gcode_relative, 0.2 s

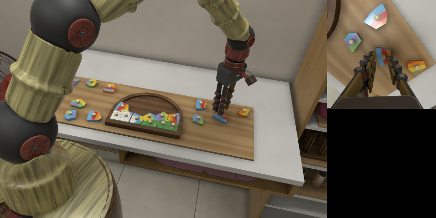R 629 -280 72, -1 1 -100, 90 -44 -2, 28. Base. Camera -235 -397 792, 69 28 -67, 42 -91 5

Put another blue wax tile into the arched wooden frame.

G91 G1 X3.3 Y-4.2 Z-5.9 A0.1 B0.1 C2.8 S27.5
